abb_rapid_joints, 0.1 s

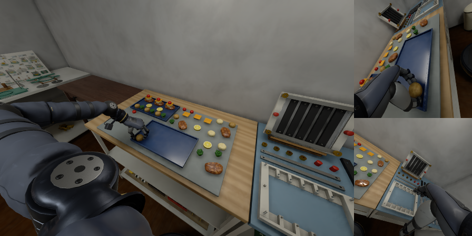R joints 130 51 -74 135 105 -102 86, 334 -152 369, 0 0 -100, 100 0 0, 96, tips 15 -12 123, 21 106 124, 4 106 125, -13 107 122, -28 104 102. L joints 69 108 -95 101 133 -47 -76, 329 523 35, 0 0 -100, -73 68 0, 40, tips 15 -18 124, 24 -72 125, 6 -73 126, -10 -41 59, -22 -41 54. Torso joints 657. Base. Camera 115 56 559, 59 50 -63, 65 -76 0
T_ROB_R: MoveAbsJ [129.8,50.5,-73.6,134.8,104.7,-101.8,86.0], vmax, fine, tool0;
T_ROB_R: g_MoveTo 96.0;
T_ROB_R: Set_thumb [14.9,-12.1,123.1];
T_ROB_R: Set_index [21.1,105.7,124.2];
T_ROB_R: Set_middle [4.0,106.3,125.3];
T_ROB_R: Set_ring [-12.5,106.7,121.6];
T_ROB_R: Set_little [-28.1,104.4,102.2];
T_ROB_L: MoveAbsJ [68.6,108.3,-95.1,100.5,132.9,-46.6,-75.6], vmax, fine, tool0;
T_ROB_L: g_MoveTo 39.6;
T_ROB_L: Set_thumb [15.3,-18.0,124.3];
T_ROB_L: Set_index [23.6,-72.0,125.3];
T_ROB_L: Set_middle [6.4,-73.1,125.5];
T_ROB_L: Set_ring [-9.6,-41.3,59.5];
T_ROB_L: Set_little [-21.7,-40.8,54.2];
Set_torso [656.9];
Set_base [0.0,0.0,0.0];

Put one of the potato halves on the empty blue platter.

T_ROB_L: MoveAbsJ [68.6,108.7,-94.3,100.8,132.6,-47.2,-74.9], vmax, fine, tool0;
T_ROB_L: g_MoveTo 53.4;
T_ROB_L: Set_thumb [15.4,-10.0,124.3];
T_ROB_L: Set_index [23.6,-81.0,125.3];
T_ROB_L: Set_middle [6.4,-82.1,125.5];
T_ROB_L: Set_ring [-9.6,-41.3,61.5];
T_ROB_L: Set_little [-21.4,-40.5,54.7];
